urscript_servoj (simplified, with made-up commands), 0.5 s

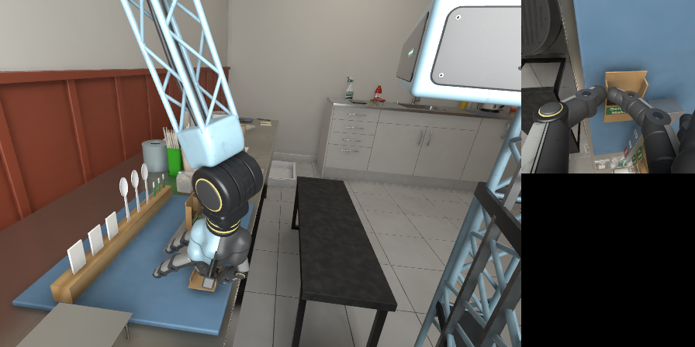R joints -23 73 4 128 43 -34 -29, 446 104 48, 22 -25 -94, 95 29 15, 0, tips 0 -14 176, 30 117 163, 0 8 177, -30 117 164. Torso joints 789. Base. Camera 200 513 482, 34 -86 -37, -92 -39 7
servoj([-0.4090, 1.2724, 0.0695, 2.2323, 0.7424, -0.6015, -0.5142])
rq_move(255)
set_thumb([0.000, -0.014, 0.176])
set_index([0.030, 0.117, 0.163])
set_middle([0.000, 0.008, 0.177])
set_ring([-0.030, 0.117, 0.164])
set_torso([0.789])
set_base([0.000, 0.000, 0.0000])

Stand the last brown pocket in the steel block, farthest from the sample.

servoj([-0.1944, 1.2744, 0.2289, 2.3953, 0.5516, -1.0658, -0.0535])
set_thumb([0.000, -0.009, 0.174])
set_index([0.030, 0.107, 0.170])
set_middle([0.000, 0.002, 0.176])
set_ring([-0.030, 0.108, 0.169])
set_torso([0.790])
set_base([0.000, 0.000, 0.0003])
